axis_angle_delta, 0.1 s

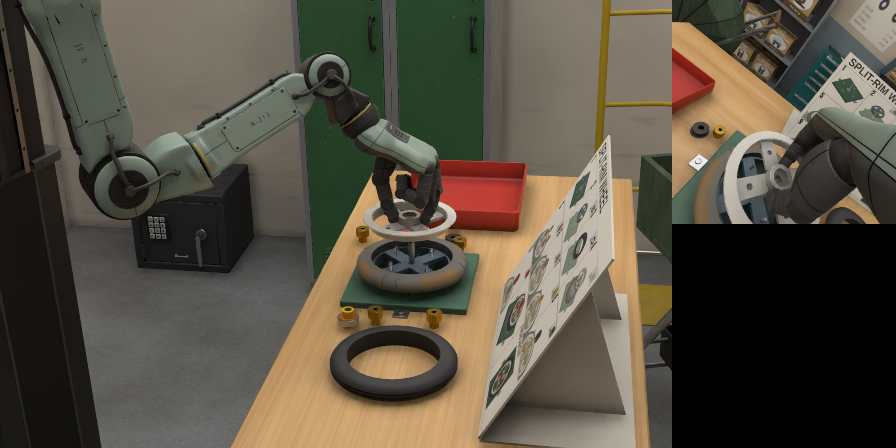R 430 354 124, 0 0 -100, 96 26 0, 17, tips 20 30 148, 20 80 150, 8 52 79, -13 49 71. Camera 1049 -1081 804, -42 81 -41, 89 45 -5

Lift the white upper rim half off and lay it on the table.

position: 0.9 -1.9 3.5; rotation: -0.73 0.66 0.15 0.2; gripper: 0.2; thumb: 0.0 1.3 -0.3; index: 0.2 -1.5 -0.3; middle: 0.0 0.0 -0.3; ring: 0.0 0.1 -0.2
